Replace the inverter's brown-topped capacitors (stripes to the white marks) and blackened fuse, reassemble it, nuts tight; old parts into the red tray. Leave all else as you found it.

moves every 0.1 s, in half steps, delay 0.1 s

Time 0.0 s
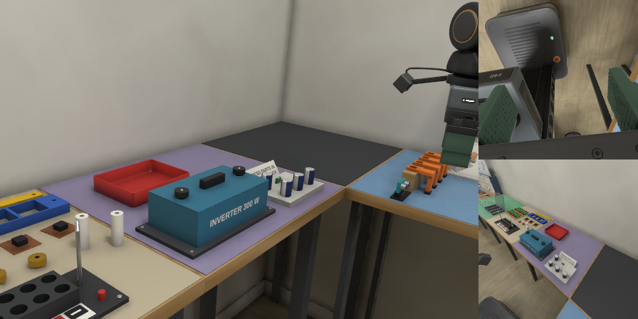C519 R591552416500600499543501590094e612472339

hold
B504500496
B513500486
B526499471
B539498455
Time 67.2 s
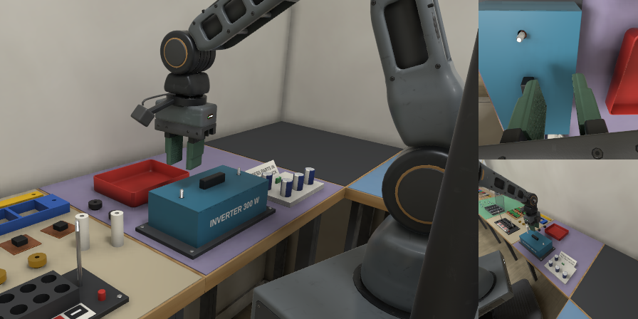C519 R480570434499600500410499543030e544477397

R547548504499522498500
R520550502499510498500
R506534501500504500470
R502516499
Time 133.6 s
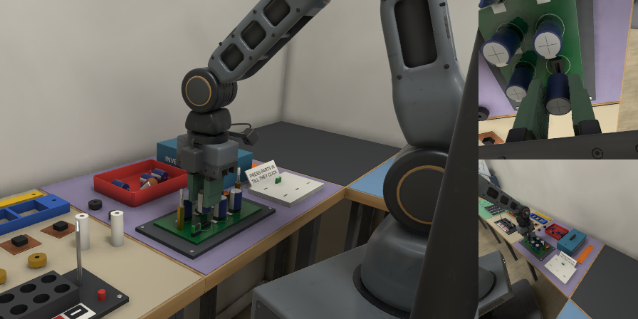C519 R491583424500600500580500440023e547476395

R501500502
hold
hold
R502510499
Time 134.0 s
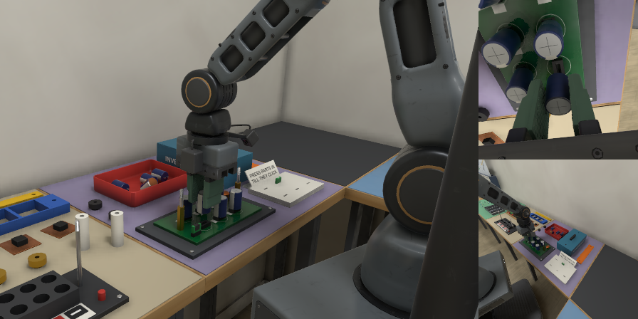C519 R491583424500600500580500440023e547476395

R503520501
R501522502
R500518500
R500514500501500502500
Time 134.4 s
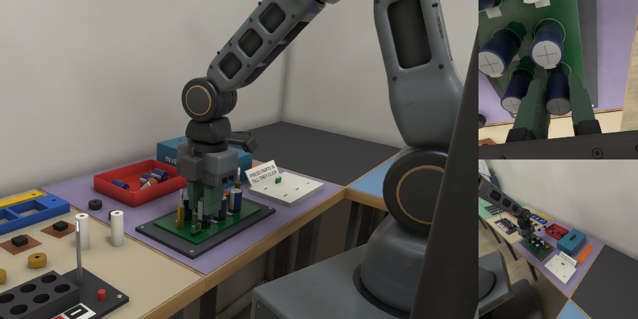C519 R491586424500600500580499440023e545477396

R500514500
R500516500
R500522500
R500522500
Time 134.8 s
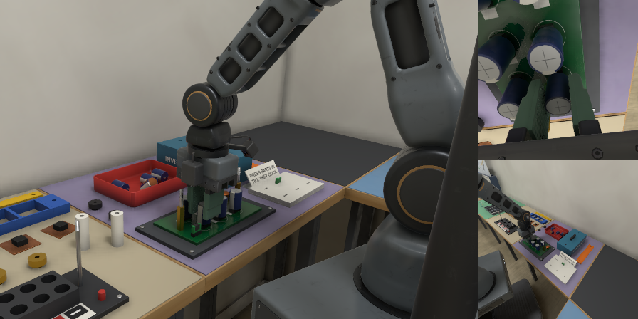C519 R491589424500600500580500440023e543477397

R500522500
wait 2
R500516500
R500508500
R500502500
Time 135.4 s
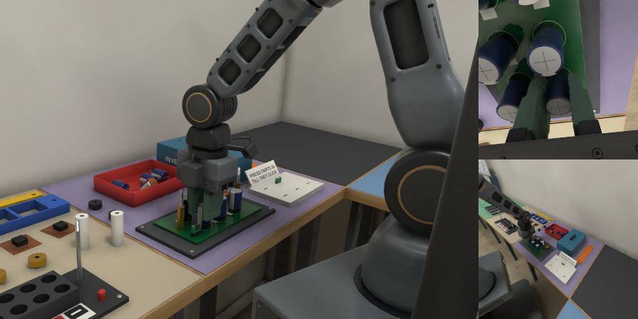C519 R491589424500600500580500440023e543477397

R500496500
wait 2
R500496500500500500510
R500498500
hold
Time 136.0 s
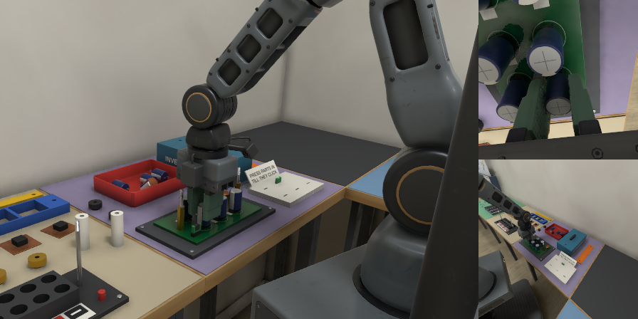C519 R491589424500600500580500440023e543477397

hold
hold
hold
hold
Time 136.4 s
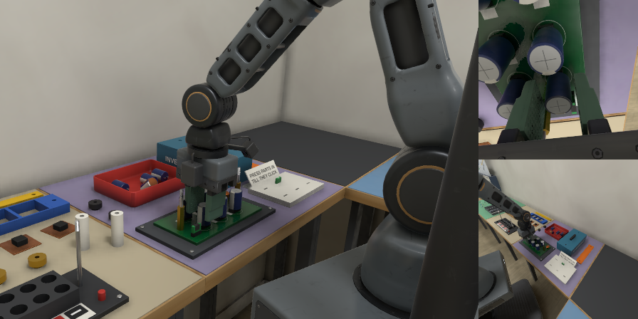C519 R491589424500600500580500440033e543477397

hold
R500486500
R500466500500500500481
R501440497
R500424496
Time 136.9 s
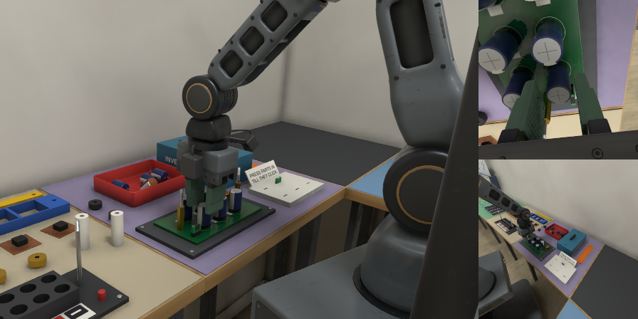C519 R491584424500600500580500440033e546476395

R497424492
R495442484
R491484475
R487526468
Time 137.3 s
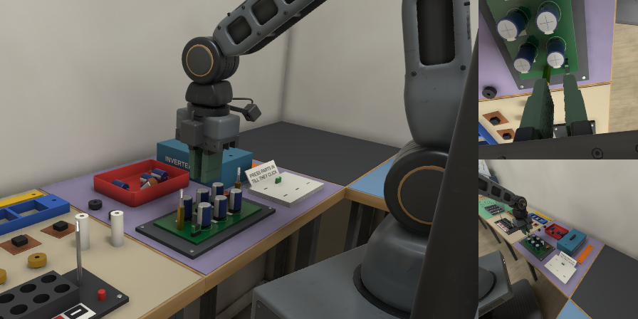C519 R490570421499600500580501440014e554474391

R487564468
R489580474
R492576484
R497560492
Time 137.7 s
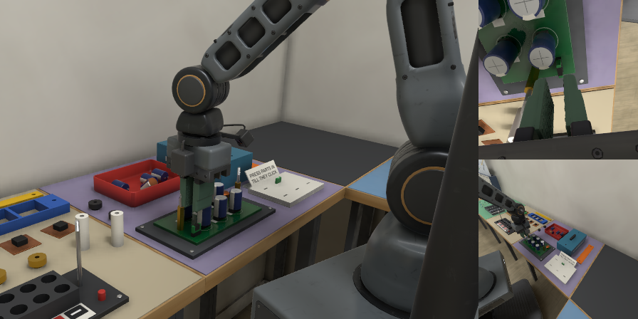C519 R488583415500600500580500440014e548475392

R501540497
R500524500
R500512500
hold
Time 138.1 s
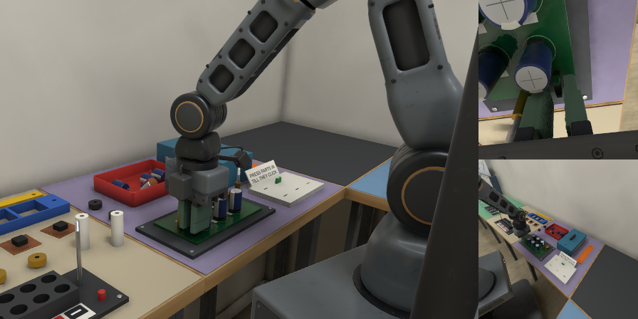C519 R488591415500600500580500440014e541478394

hold
R500500500500500500485
hold
hold
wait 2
